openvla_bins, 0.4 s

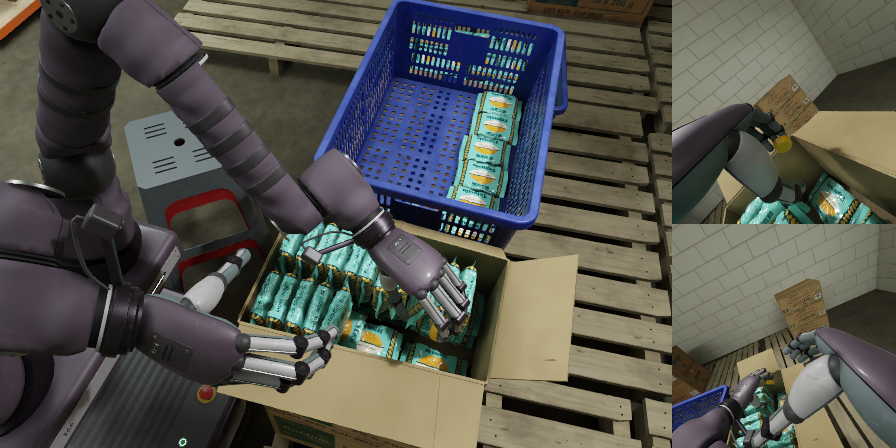R -58 76 546, 58 -20 79, 71 59 -38, 114, tips 15 -24 137, 21 109 141, 4 109 141, -13 110 136, -28 111 118. L 128 146 767, 32 74 59, -65 -28 71, 60, tips 15 -5 139, 21 -79 141, 3 -80 140, -12 -80 136, -27 -83 121. Camera 1538, 0 -58 -82

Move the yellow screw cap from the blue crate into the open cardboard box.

128 128 128 128 128 128 255 128 128 128 128 128 128 128 128 128 128 128 128 128 128 128 130 142 149 128 128 128 134 128 128 128 128 128 128 129 128 129 128 128 128 128 128 128
